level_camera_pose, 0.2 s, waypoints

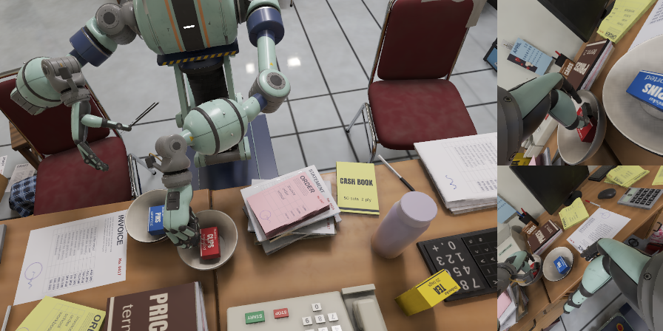R -395 571 460, 77 59 -25, -56 42 -72, 96, tips 15 -12 123, 21 106 124, 4 106 125, -13 107 122. L -197 672 258, 27 94 -19, 19 14 97, 19, tips 15 -25 124, 15 -72 125, 6 -44 63, -10 -42 56. Camera 747, -8 83 56, 100 9 0
R401643365577559475444542428096t500500500i500500500m500500500r500500500 L451668315527594481519514597019t500500500i500500500m500500500r500500500

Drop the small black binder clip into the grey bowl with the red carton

R401643365576559475444541428096 L451660316528594480519515597024t500506500i500496500m500501503r500501502
